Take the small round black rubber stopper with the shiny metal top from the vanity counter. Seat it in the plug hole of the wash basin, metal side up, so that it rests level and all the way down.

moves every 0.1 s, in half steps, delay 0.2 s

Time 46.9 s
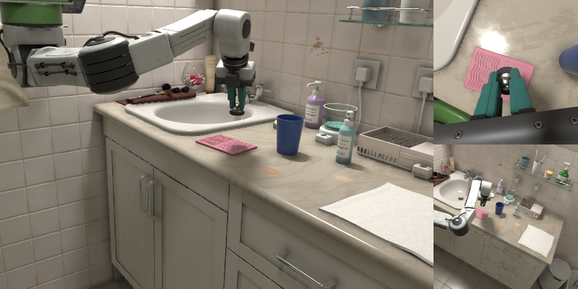C519 R512564524511592537596500472016e445528445

R445500601503470501500e538498545
R450504602500470500500
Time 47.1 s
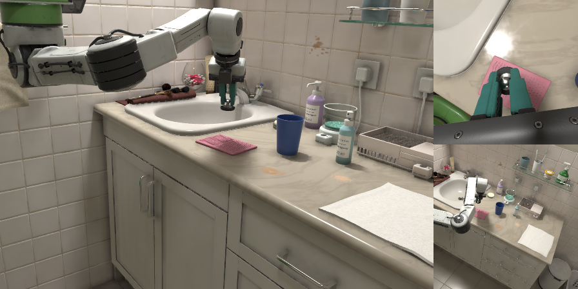C519 R506563535507592538598499483016e448527448

R452506603500470500500
R457512603500470500500
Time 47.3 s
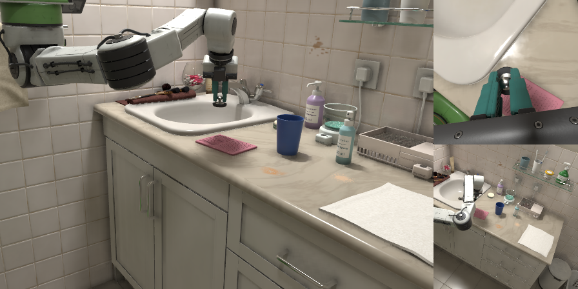C519 R499563548501592539600500496016e452527453

R461518603501472502500e546508574
R468528605502478499500e543510577
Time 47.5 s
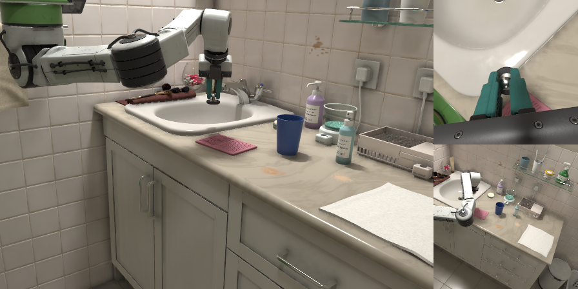C519 R494564559497592538600500508016e457527459

R476536602502484499500e538510579
R480548597
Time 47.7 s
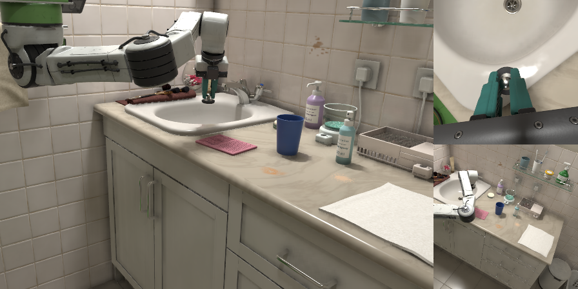C519 R490567570493592538598501517016e462528467

R488554594500498500500
R494564589
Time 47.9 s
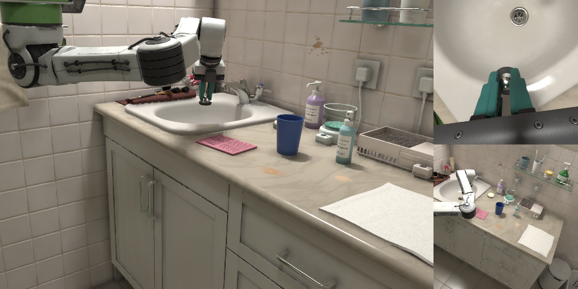C519 R488571581491592538597500522016e466529476

R501576580
R506584571502500499500
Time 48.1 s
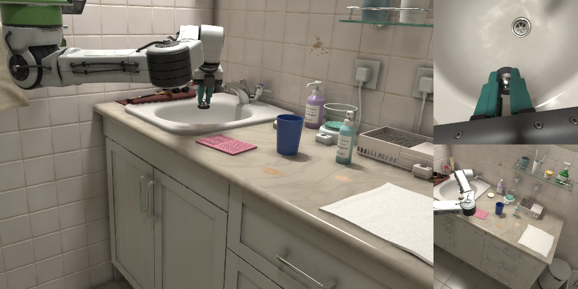C519 R487576589491592538597501523016e470531484

R509588563e510544561
R513590555
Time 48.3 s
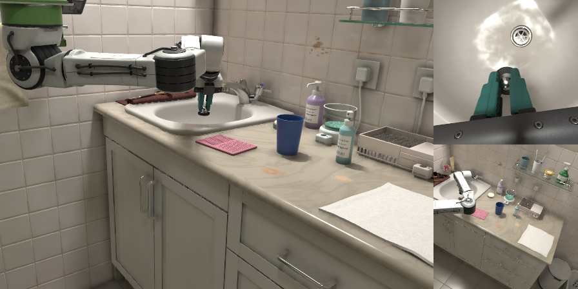C519 R487586599490592537597501523016e472536492

R514584544
R513568531
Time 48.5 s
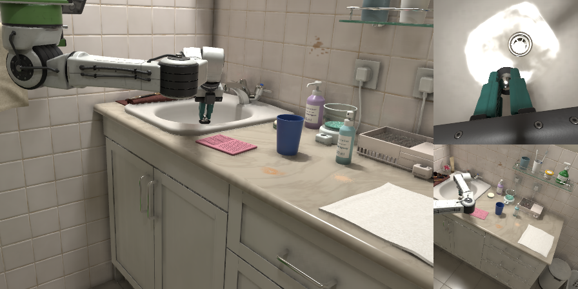C519 R488595606490592538597501523016e473541499

R510546518
R505522507
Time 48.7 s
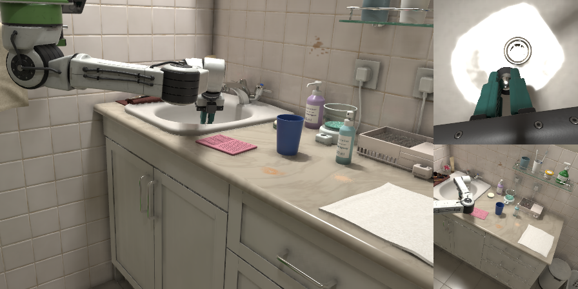C519 R489604610490592538597501523016e473546504

R503506501
hold
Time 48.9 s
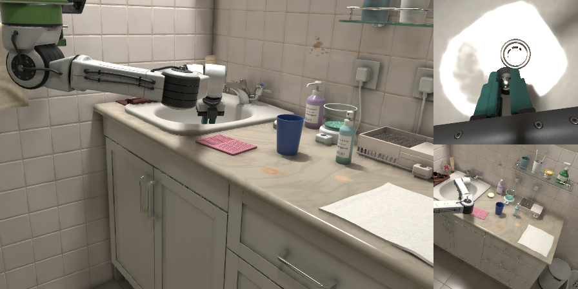C519 R490608612491592538597501523016e473549506

hold
R502508510
R503516523
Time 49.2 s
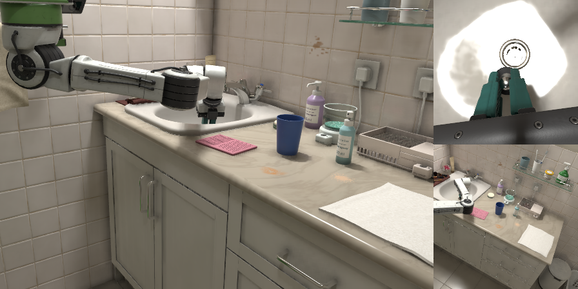C519 R490608612491592538597500523016e473550507

R506526534e500504535
R507530538e499508544
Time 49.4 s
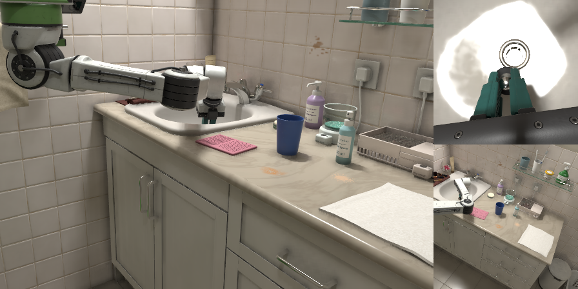C519 R490609613491592538597500523016e473550507

R507534538
R505536533
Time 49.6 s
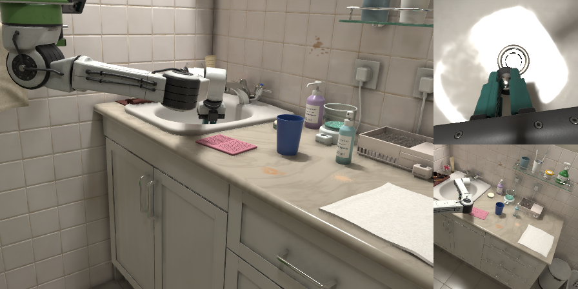C519 R491612616490592538597501523016e473551511

R504530520
R501526508
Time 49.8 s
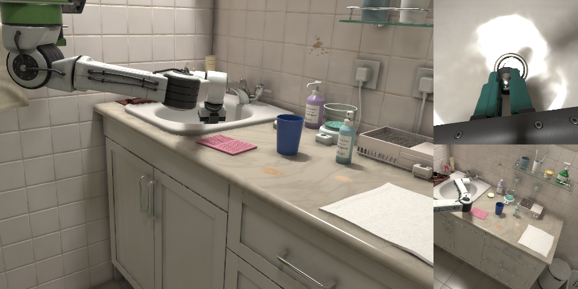C519 R492615620490592538597501523016e473553516

R501522502
R500518500
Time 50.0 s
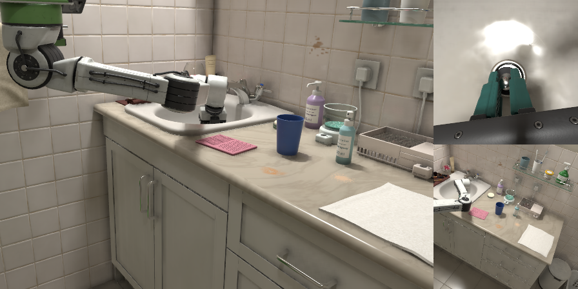C519 R492618623490592538597501523016e472555519

R500510500
hold
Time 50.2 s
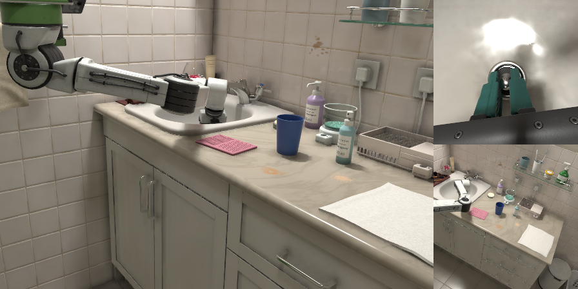C519 R492621623491592538597500523016e472557519

hold
R499504498500500500514
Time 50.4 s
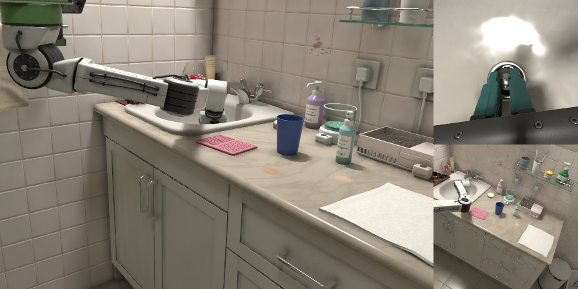C519 R492622623491592538597500523016e472557519

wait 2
R500504500
hold
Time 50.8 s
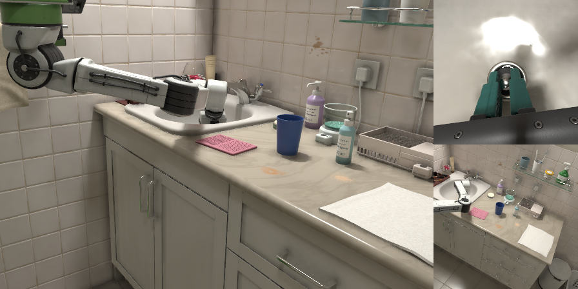C519 R492622623491592538597500523018e472557519

hold
R498492494500500500540
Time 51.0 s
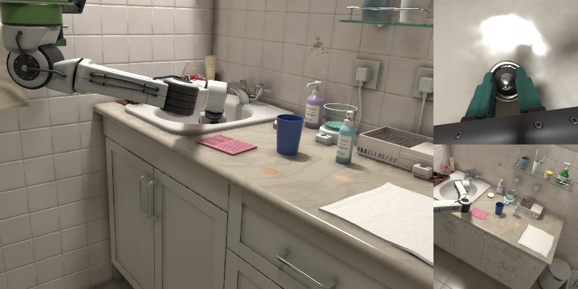C519 R492623623491592538597500523030e472558519

R492482486500500500540
R485462474500500500540e507474465
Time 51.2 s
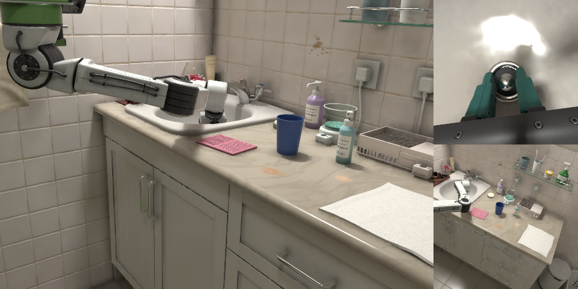C519 R492623623491592538597500523030e472558519

R479444461500500500540
R480428452500500500537
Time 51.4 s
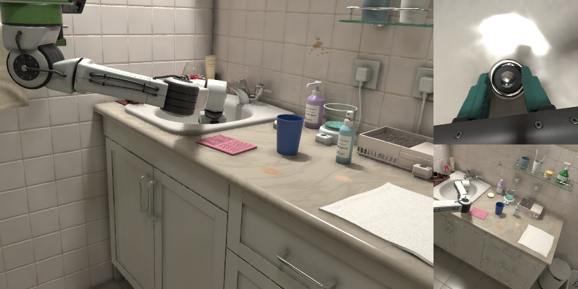C519 R492621622491592538597500523048e472557518

R485418450
R492414451e502452449
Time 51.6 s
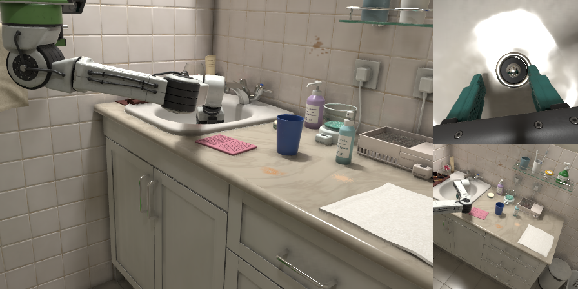C519 R490618619491592538597500523061e473553513

R496418454e501446456
R500432463
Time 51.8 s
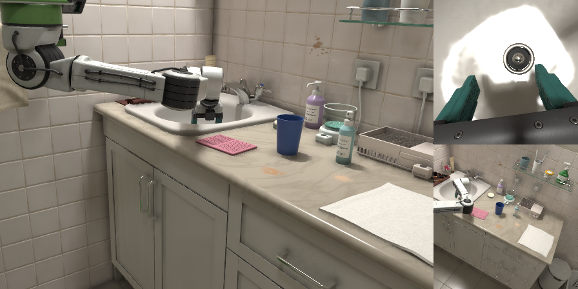C519 R488610614491592538597500523079e473549506

R502452473
R500472485
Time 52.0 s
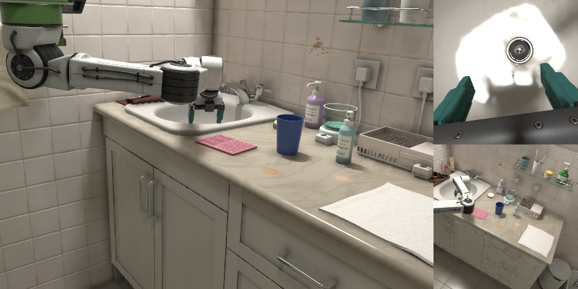C519 R487599608491592538597500523094e473544501

R500488494
hold
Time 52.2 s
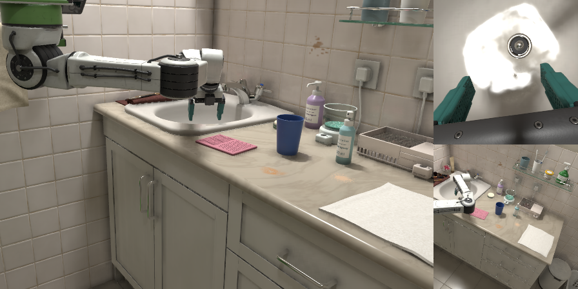C519 R488593605491592538597500523094e473541498

hold
hold
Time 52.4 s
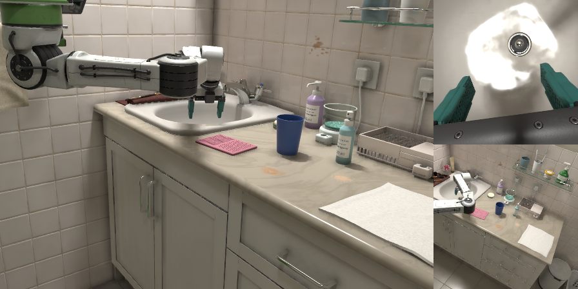C519 R488592604491592538597500523094e473540498

hold
hold
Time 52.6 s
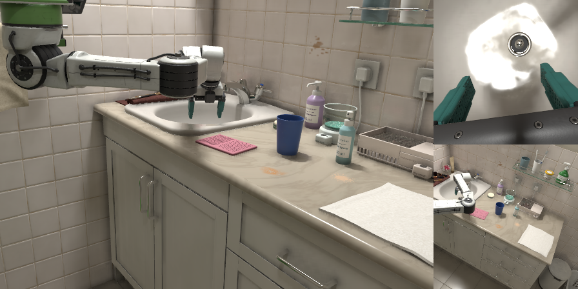C519 R488592604491592538597500523094e473540498

hold
hold
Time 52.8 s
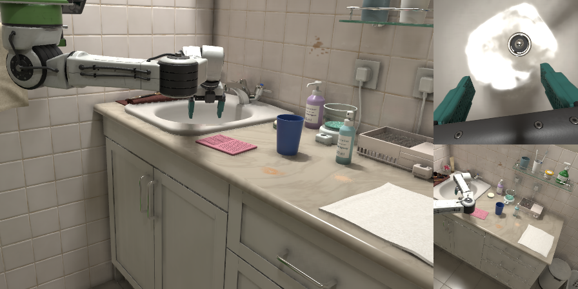C519 R488592604491592538597500523094e473540498

hold
hold
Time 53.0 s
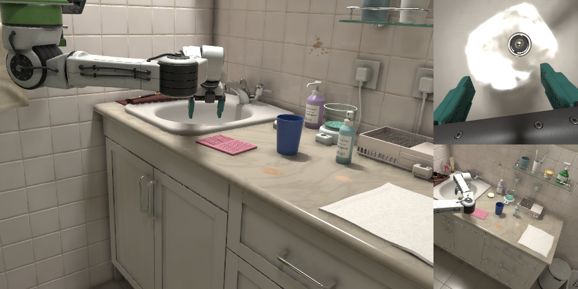C519 R488592604491592538597500523094e473540498

hold
hold
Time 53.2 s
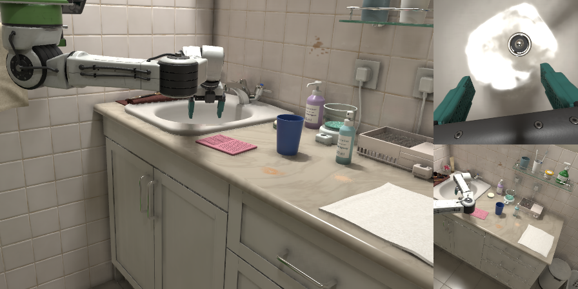C519 R488592604491592538597500523094e473540498

done
